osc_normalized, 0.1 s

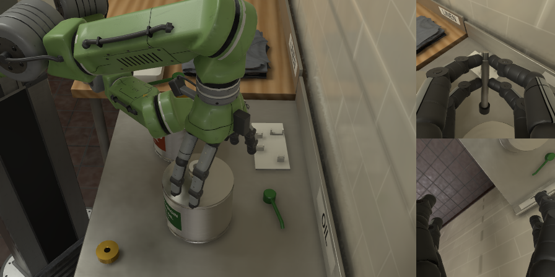R 636 22 415, 0 0 -100, 0 100 0, 126, tips 18 -74 147, 18 74 147, -18 74 147, -18 -74 147. L 480 298 274, 7 87 -48, 99 -14 -10, 5, tips 18 10 146, 18 -11 146, -18 -11 146, -18 10 146. Base. Camera 939 -363 938, -47 56 -68, 77 64 0

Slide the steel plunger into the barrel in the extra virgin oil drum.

[0.000, 0.000, 0.000, 0.000, 0.000, 0.000, -1.00, 0.000, 0.000, 0.000, 0.000, 0.000, 0.000, 0.000, 0.000, 0.000, 0.000, 0.000, 0.000, -0.004, -0.108, 0.033, 0.105, -0.052, -0.106, 1.00, 0.000, 0.000, 0.000, 0.000, 0.000, 0.000, 0.000, 0.000, 0.000, 0.000, 0.000, 0.000, 0.000, 0.000, 0.000]
